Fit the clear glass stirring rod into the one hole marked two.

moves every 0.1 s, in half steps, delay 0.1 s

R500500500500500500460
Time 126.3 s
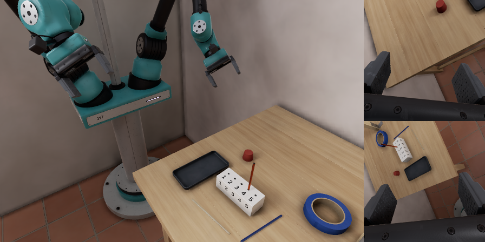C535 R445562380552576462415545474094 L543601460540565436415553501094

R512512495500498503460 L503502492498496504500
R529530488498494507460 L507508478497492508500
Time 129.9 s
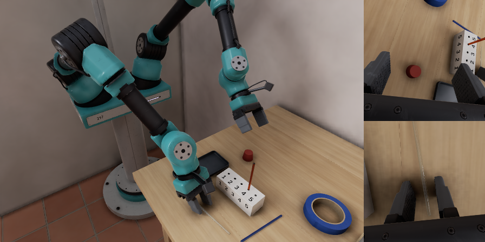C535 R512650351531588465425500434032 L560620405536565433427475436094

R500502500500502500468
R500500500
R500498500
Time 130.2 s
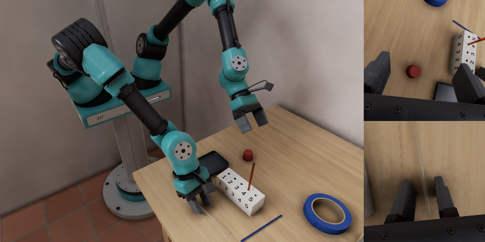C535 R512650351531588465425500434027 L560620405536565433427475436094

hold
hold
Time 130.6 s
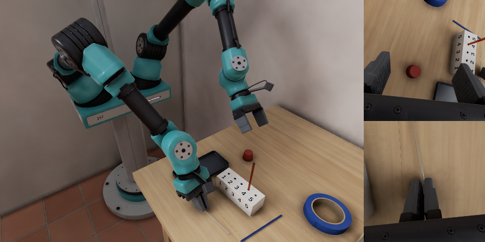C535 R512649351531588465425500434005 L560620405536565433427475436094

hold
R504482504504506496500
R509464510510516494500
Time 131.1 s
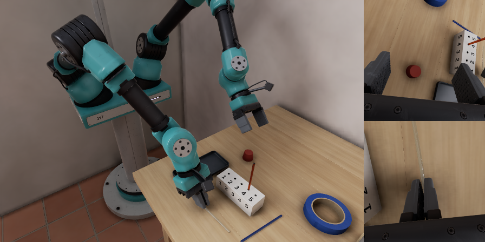C535 R513645352532589467420507441005 L560620405536566433427475436094

R531458526533548474500
R534456529537554470500
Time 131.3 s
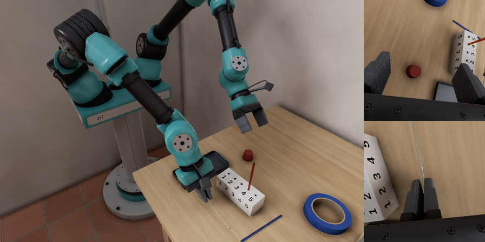C535 R517640355535589472412521456005 L560620405536566433427475436094

R532454528540554467500
R531454526542552469500
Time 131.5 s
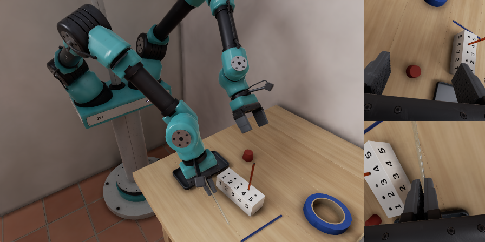C535 R519637357539589475409533473005 L560620405536566433427475436094

R531452523543550467500
R530454522543550467500
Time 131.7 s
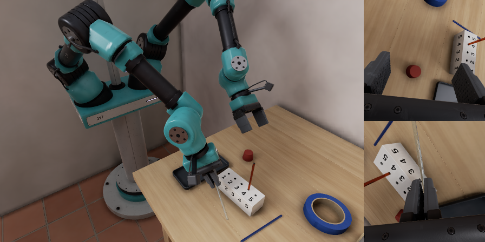C535 R524630361547586482413549503005 L560620405536565433427475436094

R529452520545550466500
R529452520545548466500
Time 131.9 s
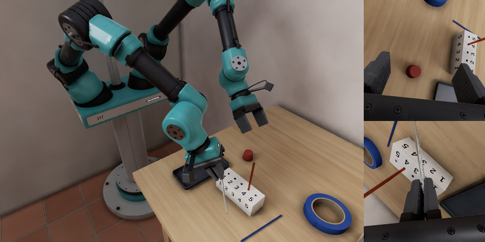C535 R526626362553583485419555522005 L560620405536566433427475436094

R526452517546546467500
R525454516549544468500
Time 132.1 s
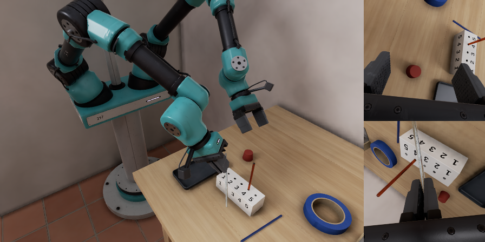C535 R529621365561578488433559545005 L560620405536565433427475436094

R522458513550544466500
R519462510550542466500
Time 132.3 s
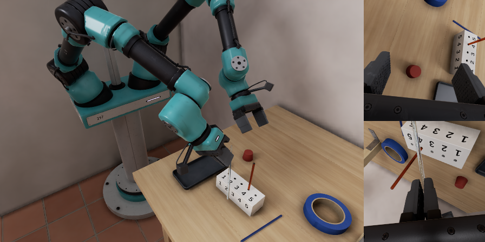C535 R532615367571570491454555570005 L560620405536565433427475436094

R517468507552540468500
R514474507554540471500
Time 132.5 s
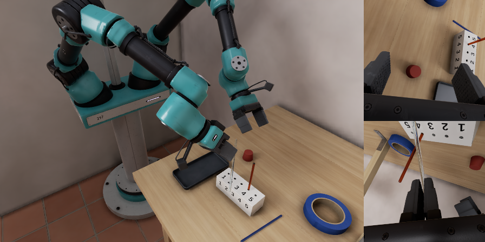C535 R534611368578562492473545585005 L560620405536565433427475436094

R510484505551538473500
R507492502548534476500
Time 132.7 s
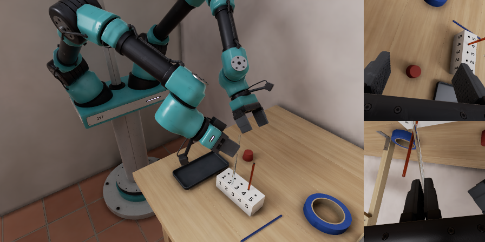C535 R536609368582557492486533593005 L560620405536566433427475436094

R504500499539526481500
R501504499531520486500
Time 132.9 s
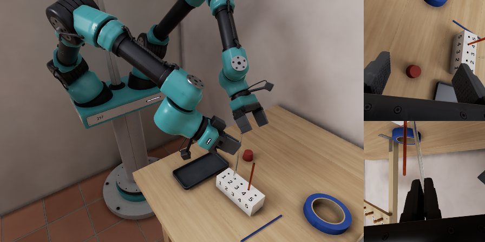C535 R536608369585551491502516599005 L560620405536565433427475436094

R500504500519512491500
R500502500509506498500
